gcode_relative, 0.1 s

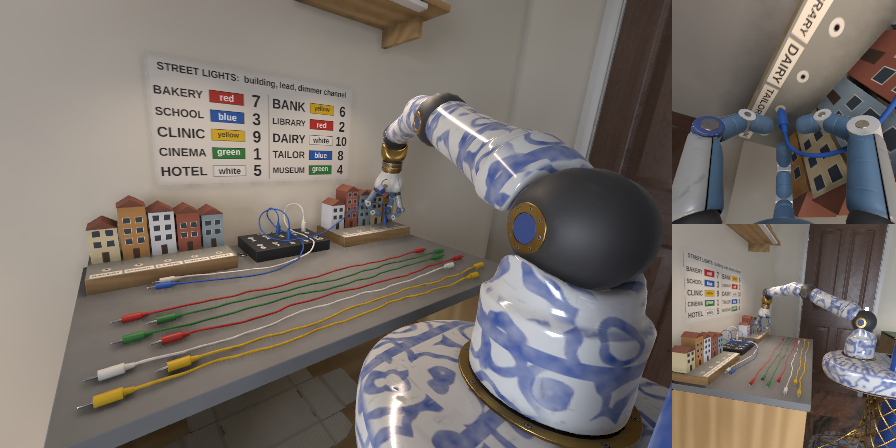R 667 -335 66, 17 -10 -98, 98 3 17, 28, tips 0 -21 133, 20 11 132, -19 11 132. Base. Camera -45 341 279, 80 -55 -25, -56 -83 4

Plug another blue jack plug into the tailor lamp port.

G91 G1 X0.0 Y0.0 Z0.0 A0.0 B0.0 C0.0 S24.8
